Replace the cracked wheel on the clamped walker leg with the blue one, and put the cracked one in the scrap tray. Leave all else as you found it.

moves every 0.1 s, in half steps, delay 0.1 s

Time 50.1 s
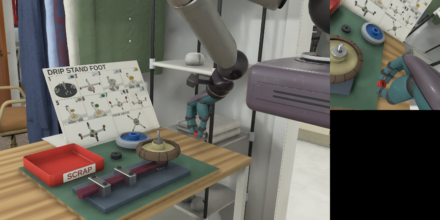C515 R529580488500600500451500587013t515532624i524559625m506559625r490541557l479541552e498467421

R504610500t500511497m500494498e489614511
R504590500t500512496i499494498r499501499
R504562500m499493497r499501499
R503538499m499493497r499502499
R500518500
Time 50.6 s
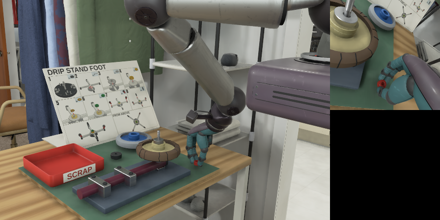C515 R530602488500600500452500588012t515532624i524559625m506559625r490542556l478542551e495491425

hold
hold
hold
Rt500509498i499496499m500495498
R503496499t500503499i500499499m500498499
R504480500t500499500i500501500m500501500
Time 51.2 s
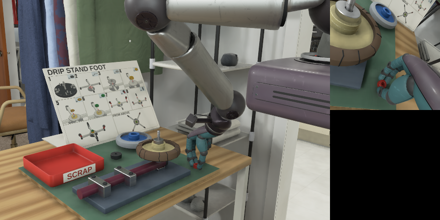C515 R529603488500600500452500588012t515532624i524559625m506559625r489543556l478542551e496493425

R504458500t500497500i500503500m500503500
R502424501t500495500i500505500m500505500e500434489
R502396501t500489500i500511500m500513500r500498504l501498503
R500374500t500493500m500510500r500499503l500499503
R495366496500496500500r500498507l501498505e523356475
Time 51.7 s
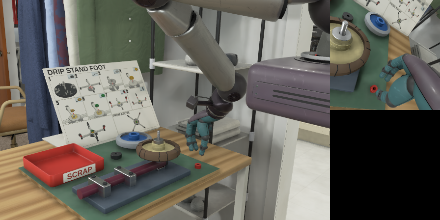C515 R529588488500600500452500588030t515523624i524568625m506569625r490542558l478541552e496482423

R469374485502486501500r500499504l500499503e532362453
R440392471502474501500r500500504e536378433
R408428460503462503500r500500502l500500502e530414428
R390464453503456503500r500500502e520454430
R387502454503454503500r500500502e501498444
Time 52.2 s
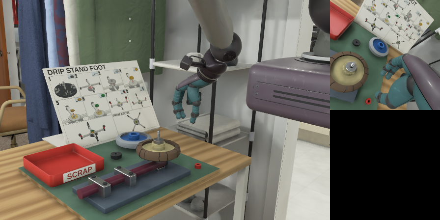C515 R517565483499600502437498578035t515521624i524571625m506572625r490541564l478540557e502453412

R401528457503460503500r500500502l501500502e489526459
R438548472501474503500e480552481
R473560487r500499501
R497562497
R504558502
